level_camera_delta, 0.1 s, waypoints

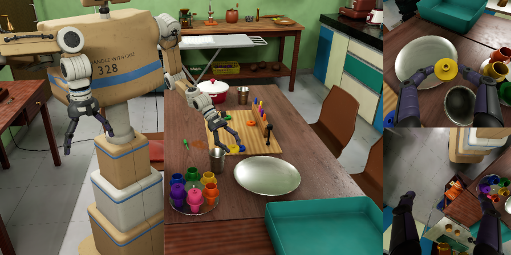R -322 521 883, 0 100 0, 74 0 68, 126, tips 0 -74 146, 0 74 147. L 153 739 1187, 51 61 -60, -76 0 -64, 44, tips 0 29 146, 0 -32 146. Base. Camera 882, -1 48 88, 100 2 0

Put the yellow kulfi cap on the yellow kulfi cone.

R500501500 L440510420499531500486t500486496i500520495 B501500500
